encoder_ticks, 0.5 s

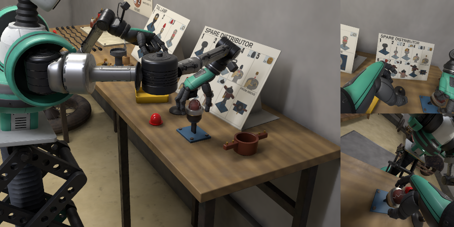R joints 98 34 -91 62 118 -115 -130, 507 -218 97, 0 -1 -100, -96 27 0, 66, tips 14 6 124, 24 87 125, 6 88 126, -10 41 61, -22 40 55. L joints 48 30 -32 133 31 -88 93, 487 22 217, 25 -70 -66, -94 -34 0, 49, tips 15 -3 125, 15 -91 125, 6 -43 74, -10 -40 66, -22 -39 60. Torso joints 235. Base. Camera -123 -1239 646, 42 80 -43, 89 -46 1
3163,2432,1011,2751,3386,737,567,66,14,6,124,24,87,125,6,88,126,-10,41,61,-22,40,55,2593,2393,1683,3562,2405,1052,3110,49,15,-3,125,15,-91,125,6,-43,74,-10,-40,66,-22,-39,60,235,0,0,2048

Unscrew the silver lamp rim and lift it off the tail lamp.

3143,2540,1044,2845,3457,913,873,66,15,6,124,24,86,125,6,87,126,-10,41,66,-22,40,59,2593,2393,1682,3563,2403,1052,3111,48,15,-3,125,15,-91,125,6,-44,74,-10,-40,67,-21,-39,59,236,0,0,2048
